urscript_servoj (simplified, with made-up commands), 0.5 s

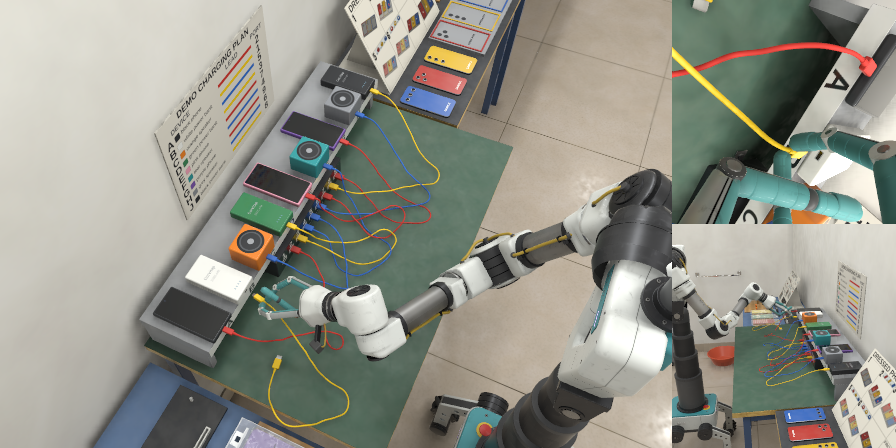R joints 30 5 -61 97 -18 -81 61, 650 75 110, 79 1 -62, 62 1 79, 36, tips 0 53 154, 8 8 198, -9 3 198. Torso joints 433. Base. Camera 223 572 1385, 25 -49 -83, -90 -44 -1
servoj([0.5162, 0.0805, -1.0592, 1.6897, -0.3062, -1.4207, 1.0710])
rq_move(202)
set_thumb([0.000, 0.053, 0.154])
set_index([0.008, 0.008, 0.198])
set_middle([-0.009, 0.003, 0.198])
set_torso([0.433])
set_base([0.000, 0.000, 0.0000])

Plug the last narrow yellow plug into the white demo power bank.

servoj([0.5274, 0.0973, -1.0649, 1.7004, -0.2842, -1.4098, 1.0302])
rq_move(224)
set_index([-0.001, 0.004, 0.195])
set_middle([0.001, 0.004, 0.195])
set_base([0.000, 0.000, 0.0002])
